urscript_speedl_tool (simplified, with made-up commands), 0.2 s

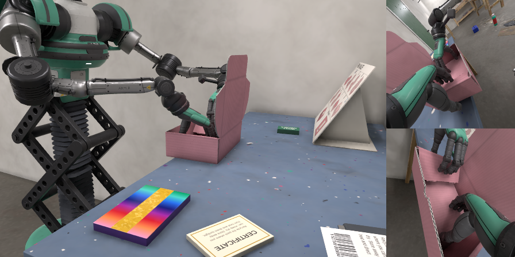R 14 292 889, 2 100 -1, 93 -1 37, 70, tips 14 3 124, 21 87 126, 4 88 125, -12 89 122, -27 92 108. L 77 253 1043, -8 97 -22, 32 24 92, 60, tips 15 -4 126, 21 -75 125, 4 -83 125, -13 -86 122, -27 -79 109. Base. Camera 1089, 0 25 97, 100 -1 0

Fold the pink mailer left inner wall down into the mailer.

right: speedl(in_tool([0.000, 0.000, 0.000, 0.00, 0.00, 0.00]), a=5)
right: rq_move(75)
right: set_thumb([0.000, -0.005, -0.003])
right: set_index([0.000, 0.007, -0.001])
right: set_middle([0.000, 0.000, 0.000])
right: set_ring([0.000, 0.000, 0.000])
right: set_little([0.000, 0.000, 0.000])
left: speedl(in_tool([-0.003, 0.006, 0.030, -0.24, 0.00, 0.05]), a=5)
left: rq_move(101)
left: set_thumb([0.000, 0.000, 0.000])
left: set_index([0.000, 0.000, 0.000])
left: set_middle([0.000, 0.000, 0.000])
left: set_ring([0.000, 0.000, 0.000])
left: set_little([0.000, 0.000, 0.000])
set_base([0.000, 0.000, 0.00])
